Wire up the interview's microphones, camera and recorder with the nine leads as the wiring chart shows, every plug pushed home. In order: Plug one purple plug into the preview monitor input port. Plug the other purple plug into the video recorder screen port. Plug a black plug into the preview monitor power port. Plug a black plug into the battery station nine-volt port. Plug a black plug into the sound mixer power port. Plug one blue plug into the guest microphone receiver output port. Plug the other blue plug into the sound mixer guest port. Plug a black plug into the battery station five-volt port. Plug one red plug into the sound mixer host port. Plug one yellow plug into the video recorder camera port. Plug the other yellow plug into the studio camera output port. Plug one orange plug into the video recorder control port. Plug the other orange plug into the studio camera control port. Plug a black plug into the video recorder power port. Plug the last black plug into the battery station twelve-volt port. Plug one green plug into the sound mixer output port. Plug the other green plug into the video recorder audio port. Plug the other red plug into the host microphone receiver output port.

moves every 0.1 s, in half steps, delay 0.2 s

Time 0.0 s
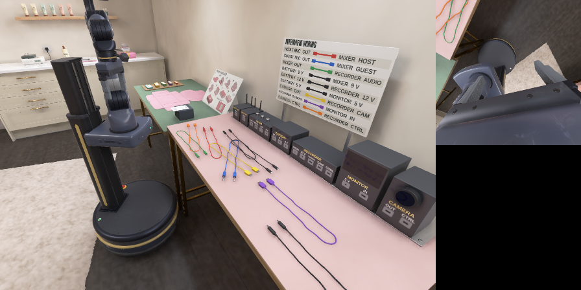C531 R395571471499600500488500401110e358507546

hold
B501498501
B503494503
B505487507
B508481511
B511475514
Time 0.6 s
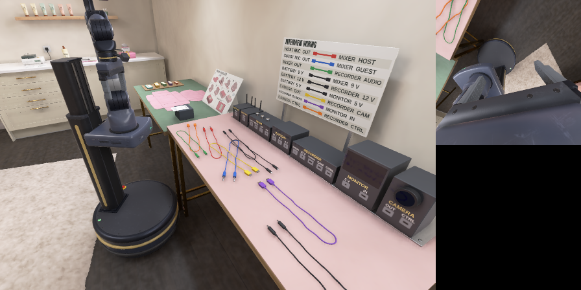C531 R396571469499600500489500401110e359507544

B514469517
B516463520
B518458523
B521453526
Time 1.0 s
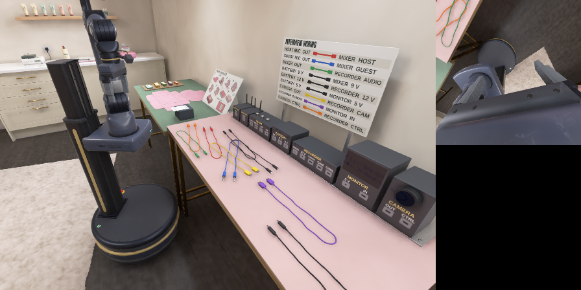C531 R404571458499600500495500400110e363507531

B523449529
B525446531
B526443532
B528439534
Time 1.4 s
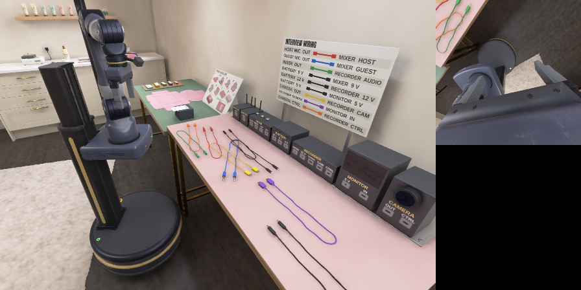C531 R418571440499600500503500400110e371507509

B528437535
B529436536
B530435537
B531434537
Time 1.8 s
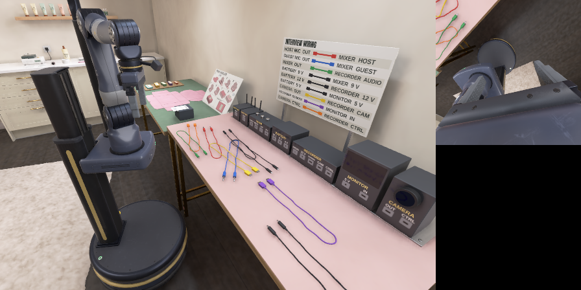C531 R438571420499600500514500401110e384507483

B530435537
B530434537
B529437535
B528438535
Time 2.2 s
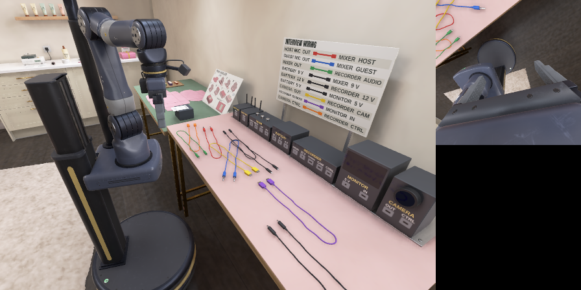C531 R461571401499600500525500403110e400507458

B527441533
B525444531
B523449529
B522452527
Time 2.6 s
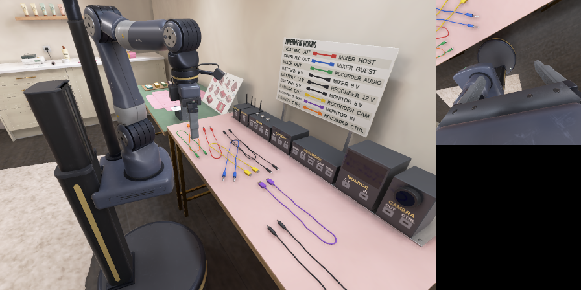C531 R484571386499600500534500406110e418507437

B520456524
B517461521
B514468518
B512473515
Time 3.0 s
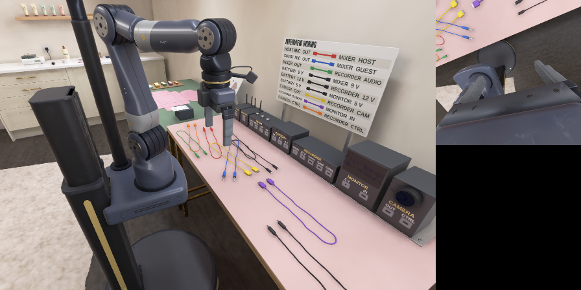C531 R502571377499600500541500409110e432507423

B509479512
B506485509
B503492505
hold
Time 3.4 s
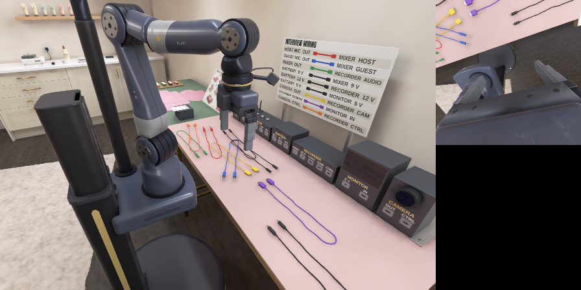C531 R511571373499600500545500411110e439507416

hold
hold
hold
R512494520501500498460
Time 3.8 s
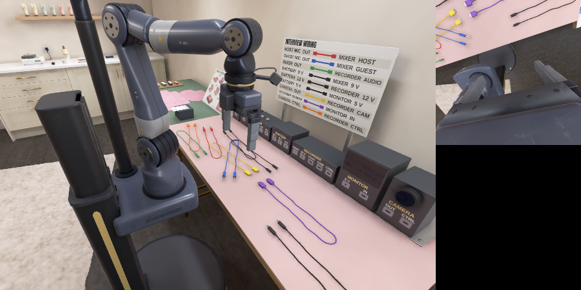C531 R511571373499600500545500411110e440507415

R526488542503498495460
R539482569507496486460
R548478590512496477460
R551472607517494471460
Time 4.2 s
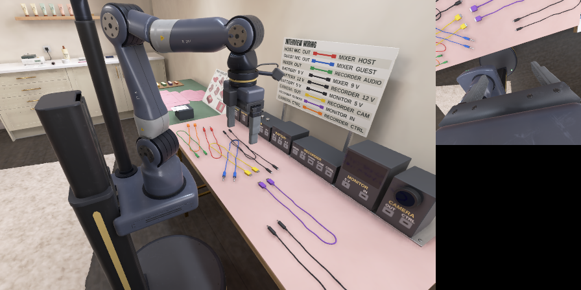C531 R516569381504600502546500411088e438507415

R549468615522492466460
R543464623523490464460
R533462625523490464460
R523462626524492463460
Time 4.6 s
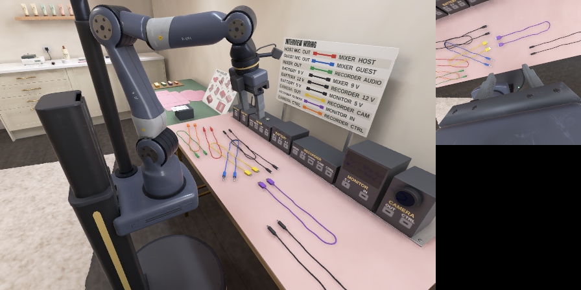C531 R527562405527595516551500414052e429508415

R512460625525492464460
R501458626525492464466
R488458624526492466500
R477458621526490466500
